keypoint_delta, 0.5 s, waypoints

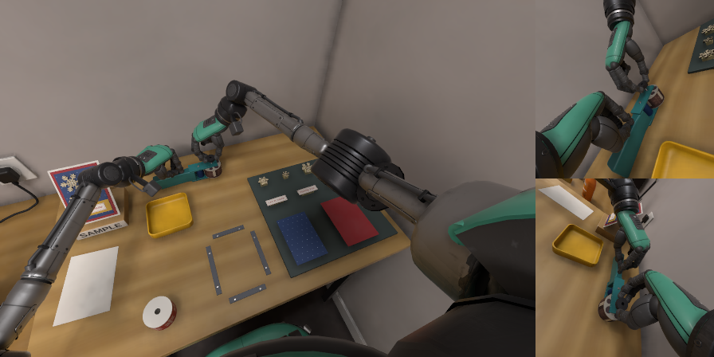R -158 486 495, -1 100 1, -99 -1 -11, 17, tips 13 31 124, 24 63 125, 6 63 125, -10 43 56, -22 42 51. L -254 505 453, 14 93 34, -35 37 -86, 0, tips 16 -43 117, 25 -52 126, 4 -41 120, -10 -42 60, -22 -40 55. Base. Camera 558, 2 76 65, 100 -3 0

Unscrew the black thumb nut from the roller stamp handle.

R509494513486499493517499505t501512497i499493497m500495498r500499500l500500500 L499492501500502492501503493t496504502i499503499m496489508l501500499 B500500500
